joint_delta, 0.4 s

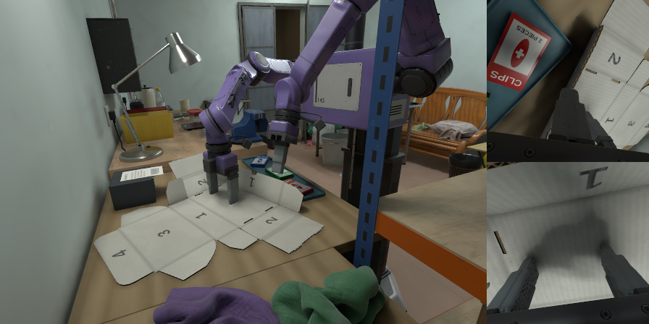R joints 103 -12 41 48 -21 -76 51, 588 28 15, 1 0 -100, -22 97 0, 80. L joints 150 0 29 121 -54 -37 27, 458 112 85, 33 12 -94, 82 45 35, 0. Torso joints 728. Base. Camera 850 636 340, -45 -83 -33, -87 50 -6

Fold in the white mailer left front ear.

R483495497484499500495500 L494531447484690474673501 T499 B500500500
